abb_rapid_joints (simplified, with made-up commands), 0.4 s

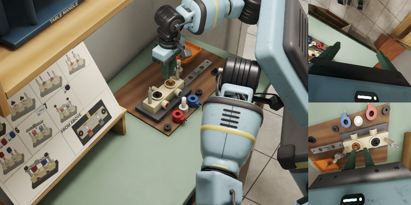R joints 136 39 -94 86 -79 96 -109, 570 -235 127, 0 0 -100, 40 92 0, 24. L joints 150 37 -67 115 131 -113 92, 331 155 301, 0 0 -100, 0 100 0, 110. Torso joints 345. Base. Camera 320 846 1110, 19 -68 -71, -97 -26 -1
T_ROB_R: MoveAbsJ [136.1,39.4,-93.6,86.4,-78.8,96.2,-109.0], v10, fine, tool0;
T_ROB_R: g_MoveTo 24.0;
T_ROB_L: MoveAbsJ [150.1,37.4,-67.2,115.5,131.1,-112.6,91.5], v10, fine, tool0;
T_ROB_L: g_MoveTo 110.0;
Set_torso [345.2];
Set_base [0.0,0.0,0.0];

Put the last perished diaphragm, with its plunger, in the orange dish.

T_ROB_R: MoveAbsJ [136.1,41.6,-95.2,88.3,-78.8,95.1,-109.3], v50, fine, tool0;
T_ROB_L: MoveAbsJ [150.2,37.3,-67.2,115.4,131.1,-112.7,91.6], v10, fine, tool0;
Set_base [0.0,-0.2,0.0];
